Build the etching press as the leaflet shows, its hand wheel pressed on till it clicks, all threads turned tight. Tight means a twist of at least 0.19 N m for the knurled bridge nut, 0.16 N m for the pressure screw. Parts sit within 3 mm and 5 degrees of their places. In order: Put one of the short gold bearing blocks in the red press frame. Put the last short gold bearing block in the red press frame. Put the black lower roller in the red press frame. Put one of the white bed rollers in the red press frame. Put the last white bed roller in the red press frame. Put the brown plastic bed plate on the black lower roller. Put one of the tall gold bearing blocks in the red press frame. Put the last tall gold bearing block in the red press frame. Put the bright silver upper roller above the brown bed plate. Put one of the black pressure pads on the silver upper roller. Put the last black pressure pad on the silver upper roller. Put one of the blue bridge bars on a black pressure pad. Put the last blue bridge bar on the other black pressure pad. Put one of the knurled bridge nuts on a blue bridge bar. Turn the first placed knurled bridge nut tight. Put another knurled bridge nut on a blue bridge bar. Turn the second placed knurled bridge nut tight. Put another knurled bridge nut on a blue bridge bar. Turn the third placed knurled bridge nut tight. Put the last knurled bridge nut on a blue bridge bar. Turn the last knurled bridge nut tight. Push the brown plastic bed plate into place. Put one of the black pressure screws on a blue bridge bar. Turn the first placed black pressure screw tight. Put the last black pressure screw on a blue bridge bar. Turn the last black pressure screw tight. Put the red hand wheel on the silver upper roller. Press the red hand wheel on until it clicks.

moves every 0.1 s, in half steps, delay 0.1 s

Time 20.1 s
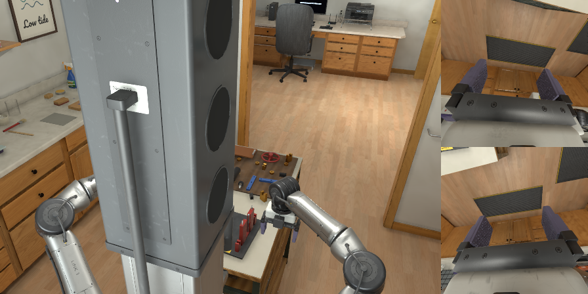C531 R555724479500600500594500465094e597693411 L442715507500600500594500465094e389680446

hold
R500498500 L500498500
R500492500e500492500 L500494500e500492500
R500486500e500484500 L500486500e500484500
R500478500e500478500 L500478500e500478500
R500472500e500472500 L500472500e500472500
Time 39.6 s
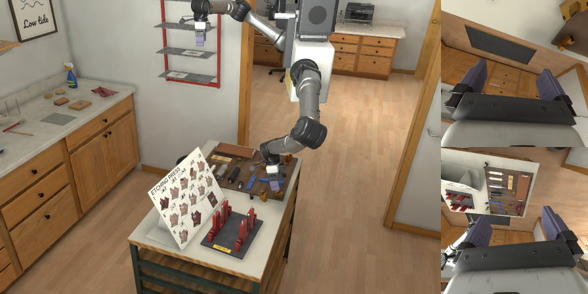C531 R479631730500600500505500600094e530600792 L574763603522595478529515595094e588666553

L517522566514514515500e483536513
L516516563514514514500e478532513
L517514559515512512500e478528513
L515508554515510512500e483524513
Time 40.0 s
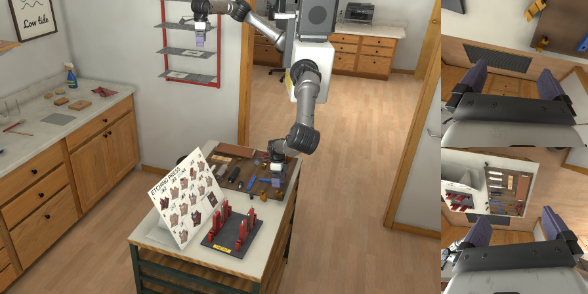C531 R479631731500600500505500600094e530600792 L577768617510599486538509592094e584675556

L515506548514510509500e483520511
L513504541513510507500e483518511
L511500534511508506500e488514509
L509498529509506505500e491512507
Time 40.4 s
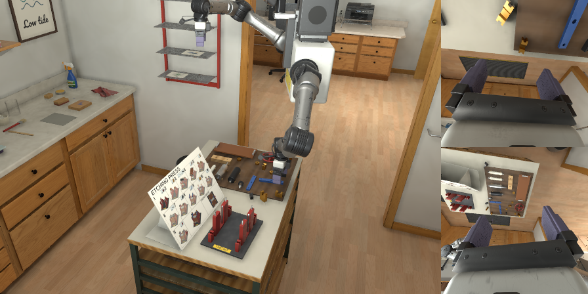C531 R478631731500600500505500600094e530600792 L580769626503600495544503590094e580679559

L507500522507504505500e492508506
L505500515e492506504
L504500508504502501500e495502502
hold
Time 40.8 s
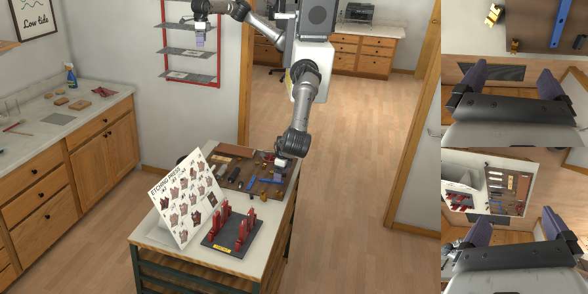C531 R479631730500600500505500600094e530600792 L581769630500600499546500589094e578681560

L500500500500500500500
hold
hold
L501514498500500500460
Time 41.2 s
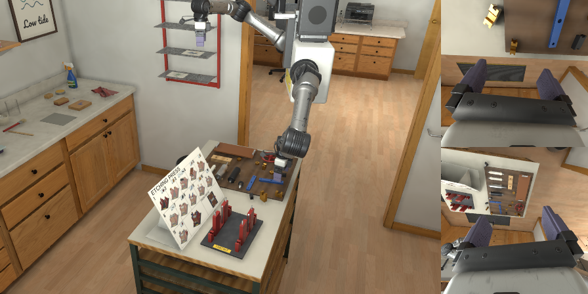C531 R479631731500600500505500600094e530600792 L581769631500600500546500589094e578681560

L501534498500500500460
L501558498500500500460
L501574496500498500460
L501572496500498500460
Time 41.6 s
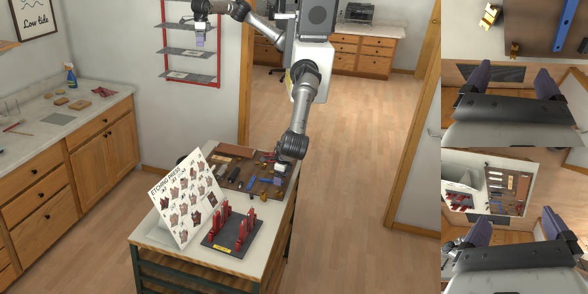C531 R478631730500600500505500600094e530600792 L582778630500600500546500589078e577685562

L501560498500500500463
L500544500
L500528500
L500512500
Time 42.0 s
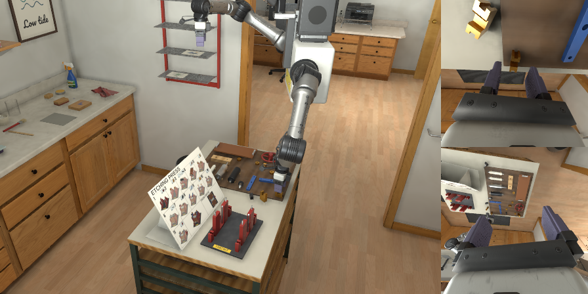C531 R479631730500600500505500600094e530600792 L582789630500600500546500589042e576692566

L501504498
hold
L500500500
hold
L499510502
L497520501500498500500
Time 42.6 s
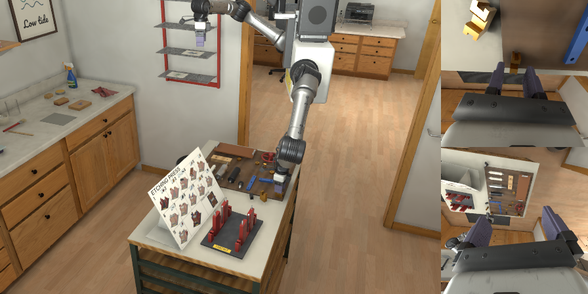C531 R479631730500600500505500600094e530600792 L582790630500600500546500589037e576693566

L499526502e492514512
L500524500
L498514499
hold
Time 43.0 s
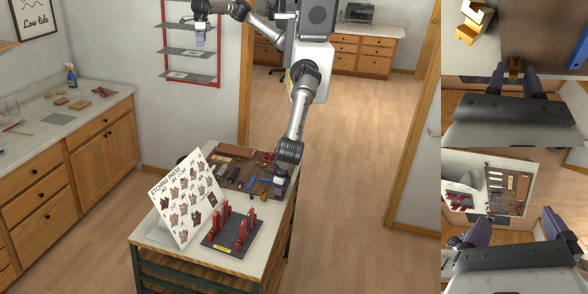C531 R478631731500600500505500600094e530600792 L581795630500600500545500589037e575696568

L500500500
L500500500500500500464
hold
hold
hold
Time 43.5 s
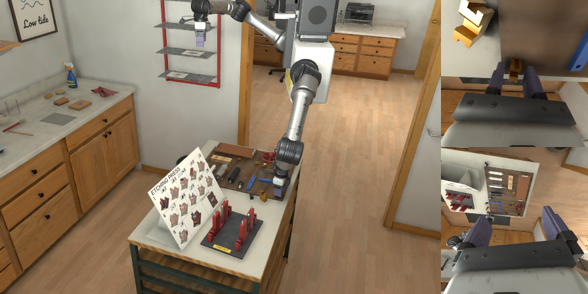C531 R479631730500600500505500600094e530600792 L582796630500600500545500589035e575696569

hold
hold
hold
hold
hold
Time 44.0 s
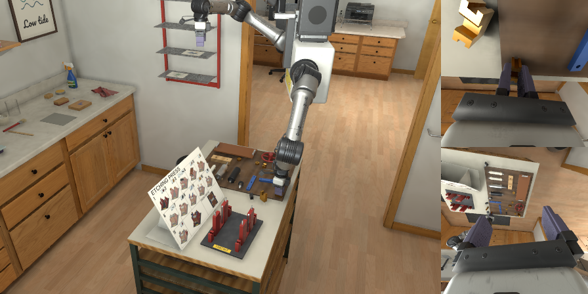C531 R479631730500600500505500600094e530600792 L582796630500600500545500589016e575696569

hold
L499480497500502500500
L496458492500504500500
L482438472500516500500
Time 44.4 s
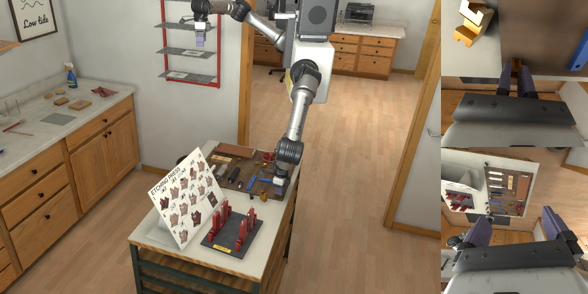C531 R479631731500600500505500600094e530600792 L581794630500600500546500589016e575695568

L471428451500528500500
L461430437500536500500
L462440435500538500500
L457448436499540502500
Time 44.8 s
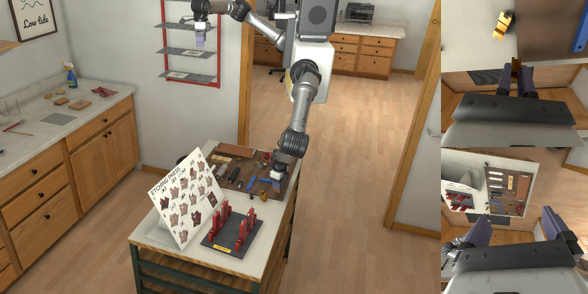C531 R478631730500600500505500600094e530600792 L576780621500600500561500580016e577680560

L460452435499540502500
L458454432500540500500
L460456435500538500500
L458460434500540500500
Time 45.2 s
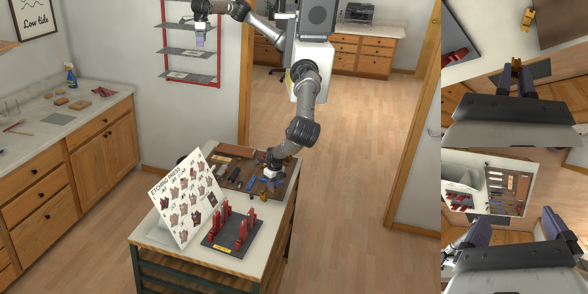C531 R479631730500600500505500600094e530600792 L568770607500600500581500559016e583664554

L458464434499540502500
L458468432499540502500
L460472435500540500500
L458476434498540499500
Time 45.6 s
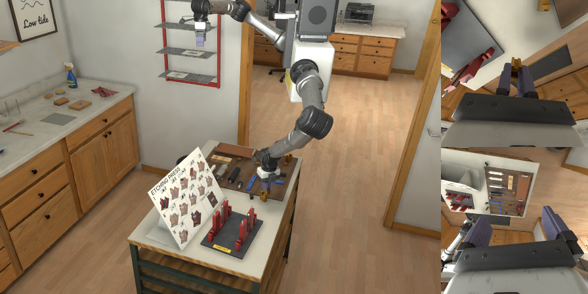C531 R479631730500600500505500600094e530600792 L559762593500600500594500534016e592654551

L458480434497540501500
L458484432499540502500
L458486434500540500500
L458488434498540499500
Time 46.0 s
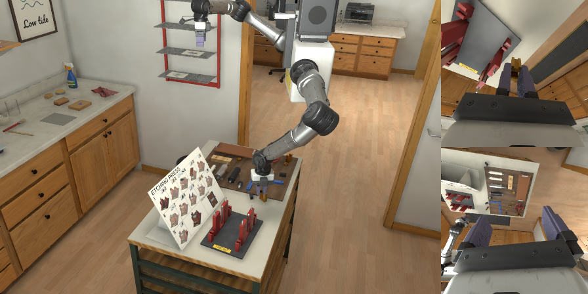C531 R479631730500600500505500600094e530600792 L550758579500600500600500505016e596650551

L460492435497540501500
L460498433499540502500
L461506437500538500500
L466524446500534500500
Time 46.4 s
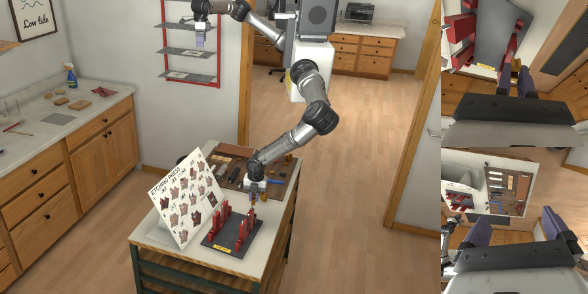C531 R479631730500600500505500600094e530600792 L541756565500600500597500476016e595650551

L472540458498526499500
L485542476498514499500
L494532492
L501518498499502502500
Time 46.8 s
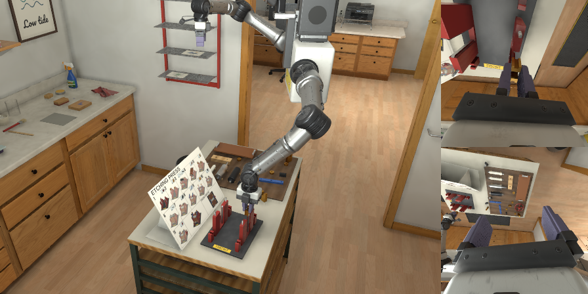C531 R478631731500600500505500600094e530600792 L536763556501600500591500459016e588655551

hold
L500500500500500500500
hold
L499500502
L499502504501500498500
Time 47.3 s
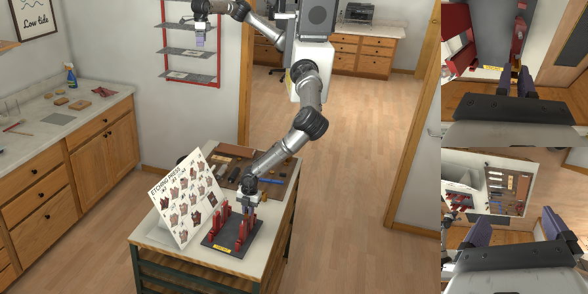C531 R479631730500600500505500600094e530600792 L536765556500600500591500458016e587656552

L498508506
L499512504
L502512501
hold
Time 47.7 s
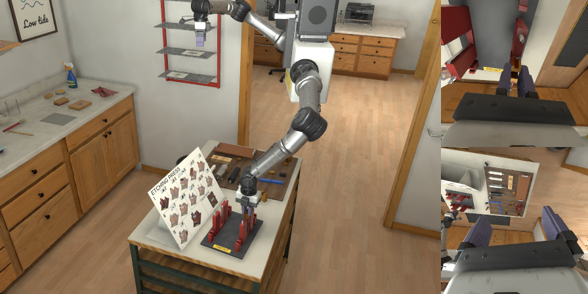C531 R479631731500600500505500600094e530600792 L535767557501600500591499458016e586657552

hold
hold
L498512499
L499524497e477510505
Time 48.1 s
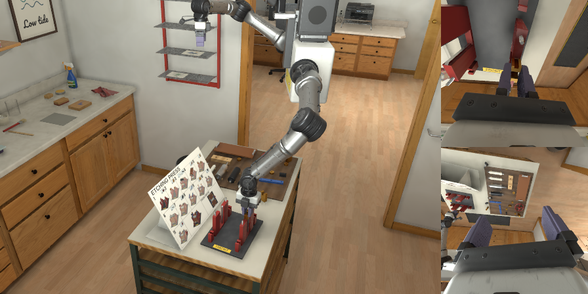C531 R479631730500600500505500600094e530600792 L536768556501600500591499458016e585657552

L500526500e479510505
L499516497500500500500
L501510498
hold
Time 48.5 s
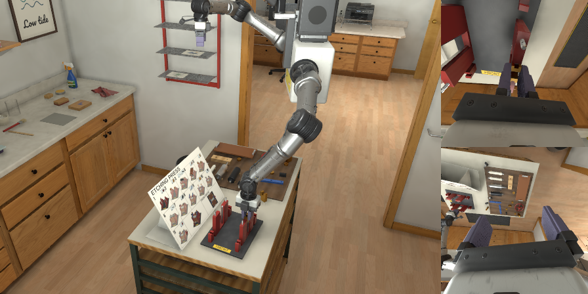C531 R479631731500600500505500600094e530600792 L536772556501600500591499458016e582659553

hold
hold
L500516500
L500534500
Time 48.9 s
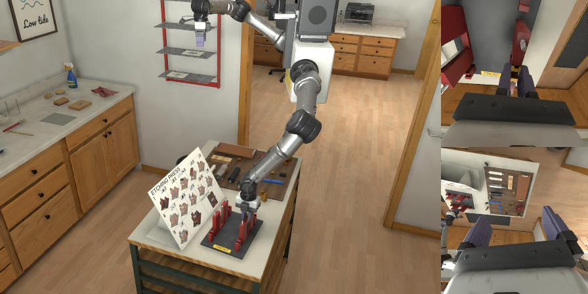C531 R479631730500600500505500600094e530600792 L535773556501600501591499458016e582660553

L502550501
L502556501
L502548501
L502532501
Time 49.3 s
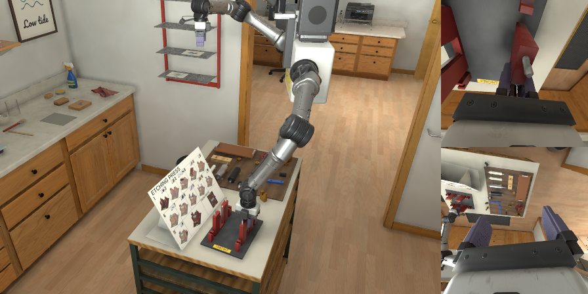C531 R478631731500600500505500600094e530600792 L536784556501600501591499458016e576666556

L502516501
hold
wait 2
L502500501500500500510
hold
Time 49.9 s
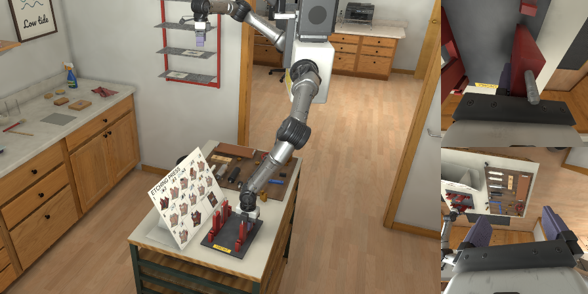C531 R478631730500600500505500600094e530600792 L536787556501600500591499458016e574669557

hold
hold
hold
hold
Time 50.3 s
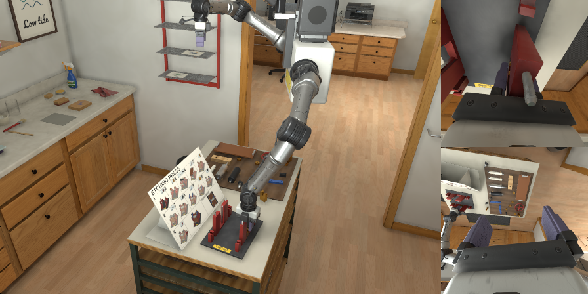C531 R479631730500600500505500600094e530600792 L536787556501600500591499458026e574669557

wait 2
L498480499
L498456499
L499426497
L503408503501500498510
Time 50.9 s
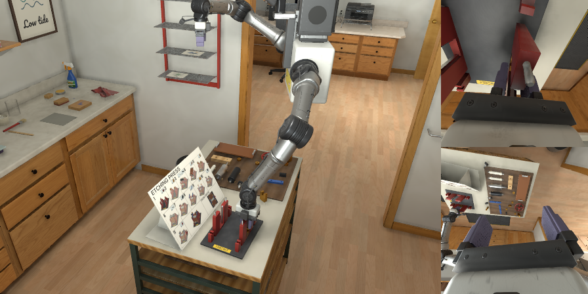C531 R479631730500600500505500600094e530600792 L536783556501600500591499458026e577666555

L506404524
L512418549
L519452579502498501500
L524486600
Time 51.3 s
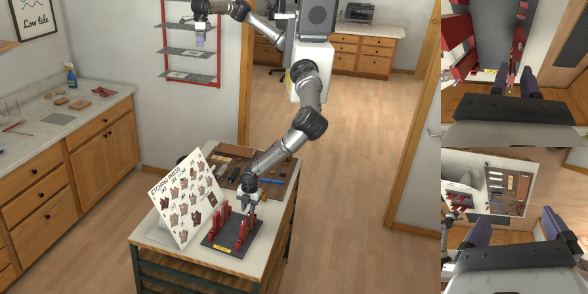C531 R478631730500600500505500600094e530600792 L537764561501600500591499458031e588655552

L526508611
L527516609
L526520607500498500500
L526520607
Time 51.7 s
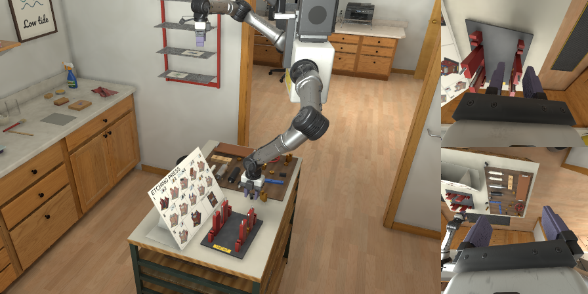C531 R479631730500600500505500600094e530600792 L542763583501600500591499459036e587656552

L525520609e452536515
L527520607e444540520
L526518607500498500500e446550525
L526518607e449560531
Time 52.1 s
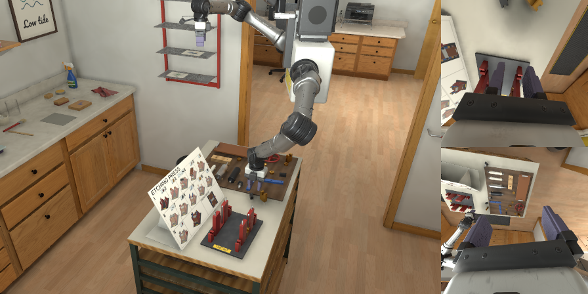C531 R478631730500600500505500600094e530600792 L547768606501600500592500460036e577664555

L527520607503498499500e445566540
L526520607502498501500
L526518605500498500500
L526518607
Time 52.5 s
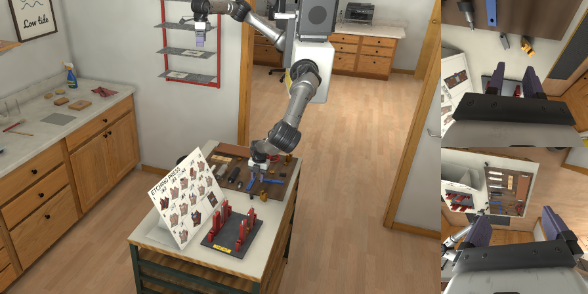C531 R478631730500600500505500600094e530600792 L553772628500600500592500461036e565678563

L526518607
L526520607500498500500
L526520607
L526518607e466572588
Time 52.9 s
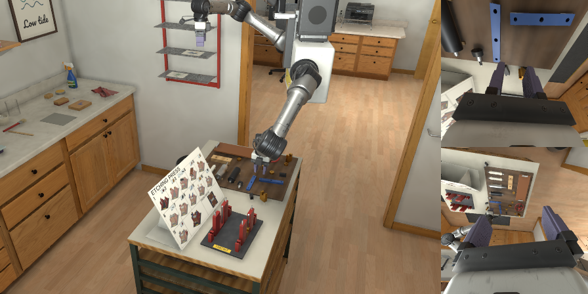C531 R479631730500600500505500600094e530600792 L558776651501600500593499462036e556695577

L526518605500498500500e471568592
L526520605e478566596
L528522606
L524522604
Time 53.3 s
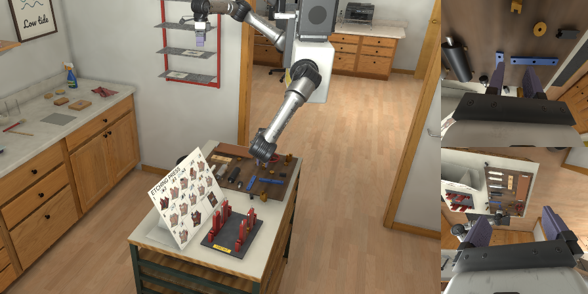C531 R478631730500600500505500600094e530600792 L564780673500600500593500463036e550710597

L521528590
L517532570500498500500
L509532539
L503528514
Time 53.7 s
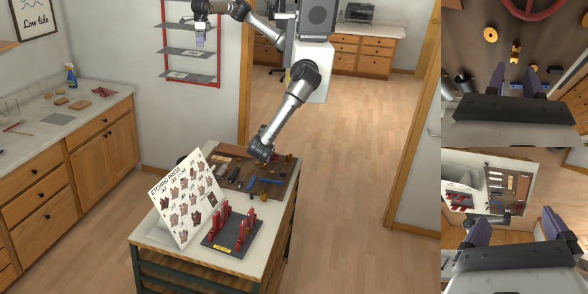C531 R479631731500600500505500600094e530600792 L568786693500600500593500464036e550721615

L501518498
hold
hold
hold
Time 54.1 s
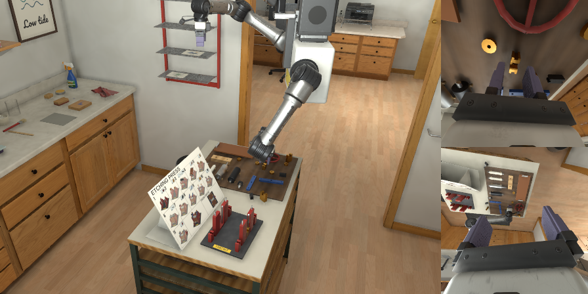C531 R478631730500600500505500600094e530600792 L569790694500600500593500464036e552722618

L499512502
L499524502502500501500
L500528500
L501524498
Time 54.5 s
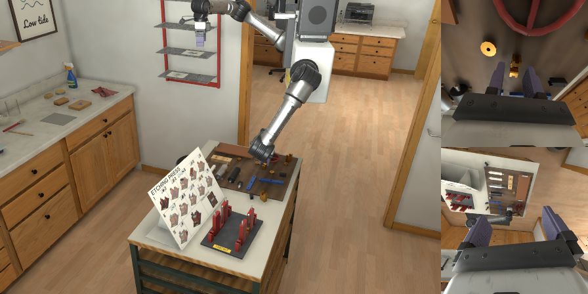C531 R479631731500600500505500600094e530600792 L569793695500600500593500464036e552723618

L500516500
hold
hold
L500498500500500500464
hold
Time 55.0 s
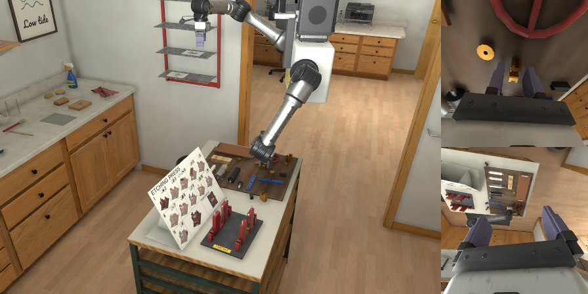C531 R478631730500600500505500600094e530600792 L569796694500600501593500464036e553724618

hold
hold
hold
hold
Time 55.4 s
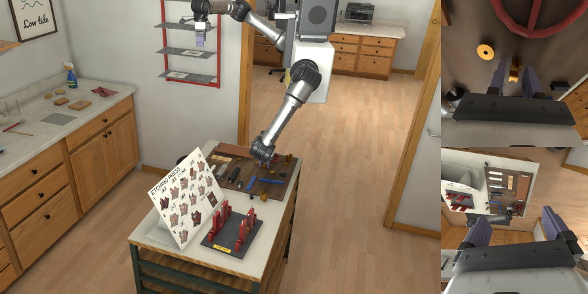C531 R479631730500600500505500600094e530600792 L569796694500600501593500464029e553723618

hold
hold
hold
hold
L498482499
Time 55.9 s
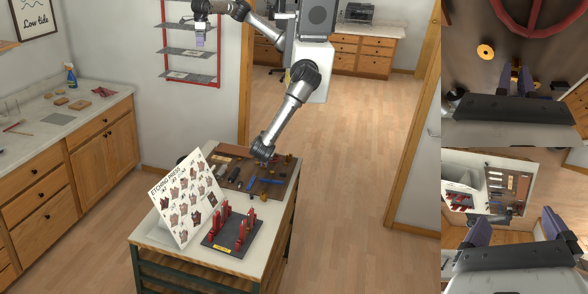C531 R479631730500600500505500600094e530600792 L569796694500600501593500464016e553723618

L494462492
L482446466
L471440439500502500500e474454437
L461442420
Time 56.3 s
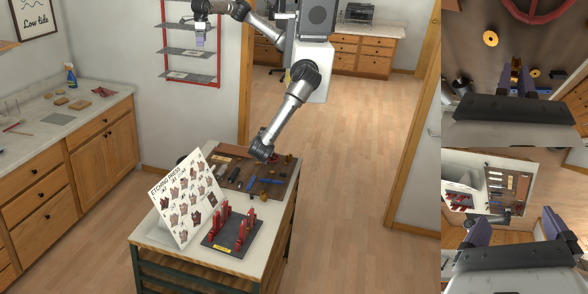C531 R479631731500600500505500600094e530600792 L566787690500600501593500464016e551721614

L456448414
L455454412
L454456409498502499500
L454458409
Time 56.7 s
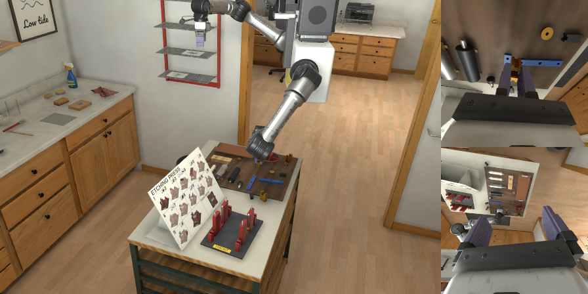C531 R479631730500600500505500600094e530600792 L557776672500600501593500463016e548708596

L454460409
L454462409499502502500
L453466407
L453468405
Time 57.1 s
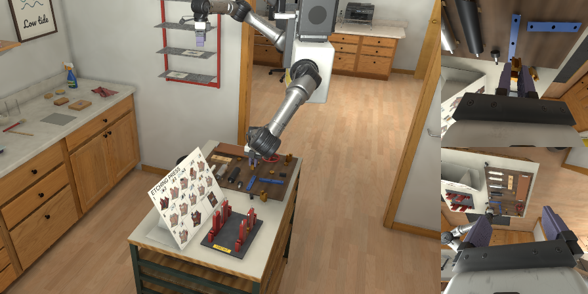C531 R479631730500600500505500600094e530600792 L547768652500600500592500462016e551692579

L453468405e534424440
L453472407500502500500e535428449
L451474404
L451476404
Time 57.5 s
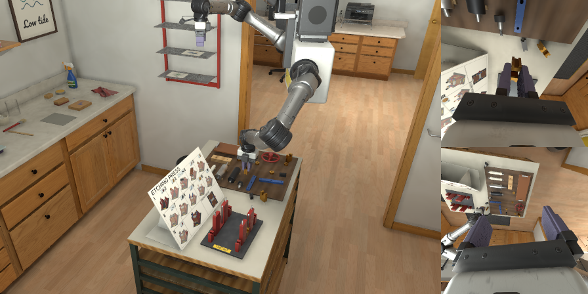C531 R479631730500600500505500600094e530600792 L537761632500600500592500461016e559676566

L450480403
L450484403498502499500
L450486403
L450488402
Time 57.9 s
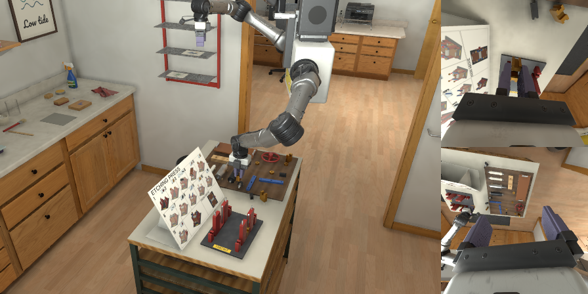C531 R479631730500600500505500600094e530600792 L527758611500600500592500460016e567666559

L452490402499502502500
L452492402
L450494403
L450500402
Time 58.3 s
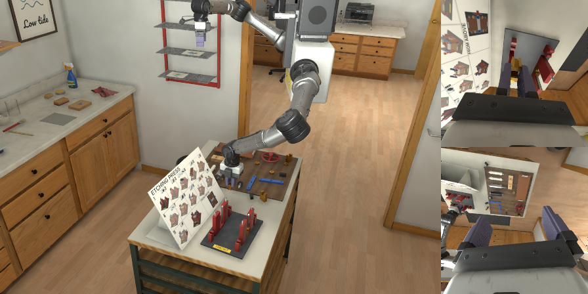C531 R479631731500600500505500600094e530600792 L517756590500600500591500459016e572661556

L453510405498502499500
L462526423
L471538445e470516513
L485540471
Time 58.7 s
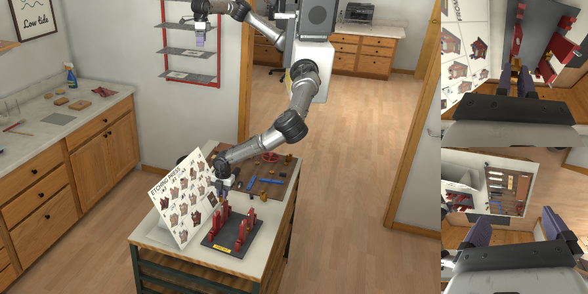C531 R478631730500600500505500600094e530600792 L508759572500600500591500459016e571662557

L493530491
L502518501
hold
hold
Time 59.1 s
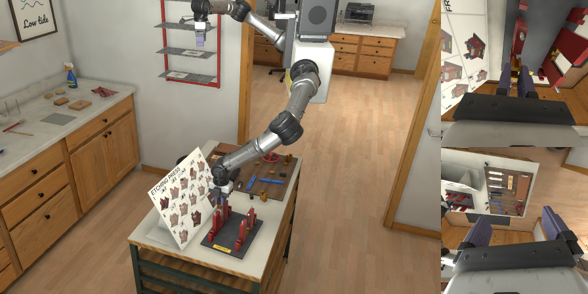C531 R479631730500600500505500600094e530600792 L506765570500600500591500458016e567665559

hold
L499502502503500499500
L499504502504502499500
L499508502
L500510500
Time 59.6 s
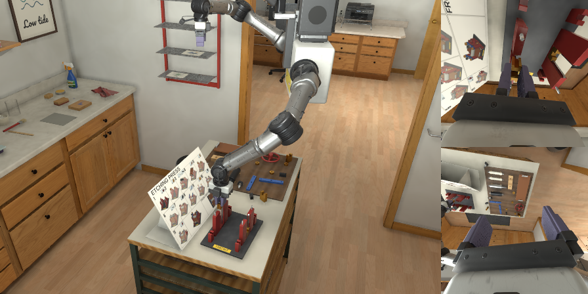C531 R478631730500600500505500600094e530600792 L506765570500600501591500458016e567665559

L500512500
L500510500
hold
hold
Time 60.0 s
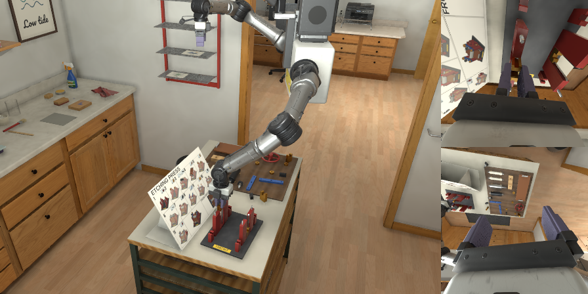C531 R479631730500600500505500600094e530600792 L506767570500600502591500458016e566666559

hold
L500514500
L500526500
L500526500
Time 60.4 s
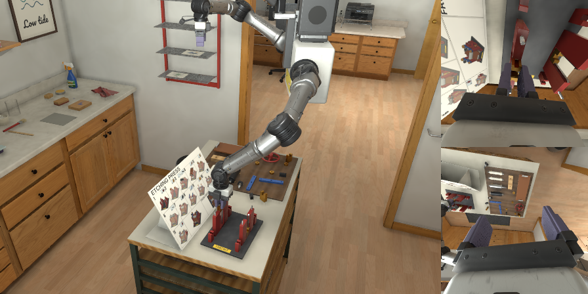C531 R478631730500600500505500600094e530600792 L506770570500600502591500458016e565667560

L498518499
L500510500
hold
hold
